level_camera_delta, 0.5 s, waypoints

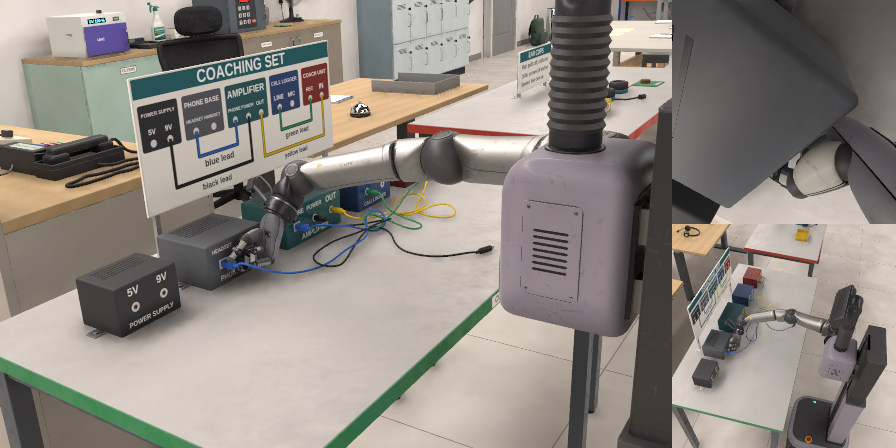R -217 499 1231, -76 12 -64, 15 99 1, 0, tips 8 35 102, 13 52 105, 5 37 53, -8 35 48. Base. Camera 546, -2 34 94, 100 6 0

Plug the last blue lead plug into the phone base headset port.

R504501497500501501500t511527485i507466480m500500500r500500500 B500500500
